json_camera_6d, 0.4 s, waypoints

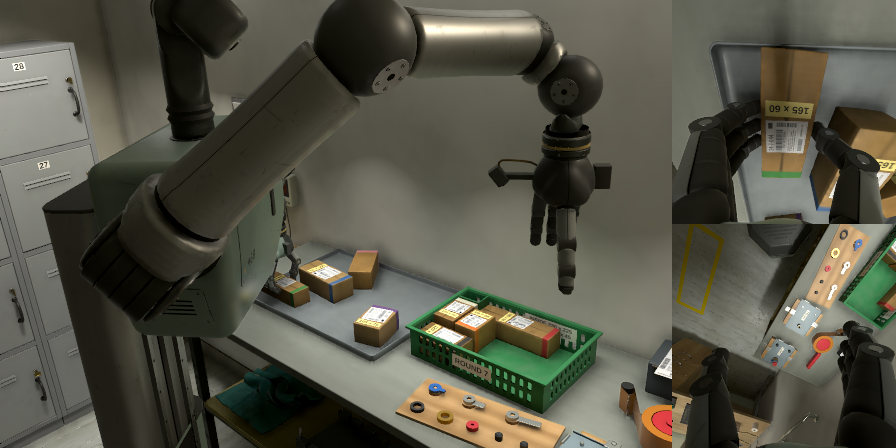R 307 45 884, 7 93 37, 18 -38 91, 126, tips 0 -75 145, 23 74 147, 0 74 147, -23 74 147. L -153 164 1822, 8 92 37, 74 -31 59, 52, tips 0 38 145, 23 -32 147, 0 -32 147, -23 -32 146. Base. Camera 869, -7 -93 -37
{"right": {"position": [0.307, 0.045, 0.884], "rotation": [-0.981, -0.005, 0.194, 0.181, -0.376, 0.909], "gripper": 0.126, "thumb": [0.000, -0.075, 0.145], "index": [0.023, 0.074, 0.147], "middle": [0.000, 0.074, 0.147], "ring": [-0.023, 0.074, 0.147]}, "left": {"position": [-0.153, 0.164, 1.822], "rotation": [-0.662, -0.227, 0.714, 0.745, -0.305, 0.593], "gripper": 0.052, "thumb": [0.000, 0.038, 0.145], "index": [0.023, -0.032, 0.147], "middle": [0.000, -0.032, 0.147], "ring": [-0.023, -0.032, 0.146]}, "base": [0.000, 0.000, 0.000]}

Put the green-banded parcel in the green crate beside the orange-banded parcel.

{"right": {"position": [0.307, 0.045, 0.884], "rotation": [-0.981, -0.004, 0.194, 0.181, -0.377, 0.908], "gripper": 0.126, "thumb": [0.000, -0.075, 0.145], "index": [0.023, 0.074, 0.147], "middle": [0.000, 0.074, 0.147], "ring": [-0.023, 0.074, 0.147]}, "left": {"position": [-0.112, 0.112, 1.764], "rotation": [-0.561, -0.271, 0.783, 0.824, -0.272, 0.496], "gripper": 0.037, "thumb": [0.000, 0.026, 0.143], "index": [0.023, -0.024, 0.146], "middle": [0.000, -0.024, 0.145], "ring": [-0.023, -0.024, 0.145]}, "base": [0.000, 0.000, 0.000]}
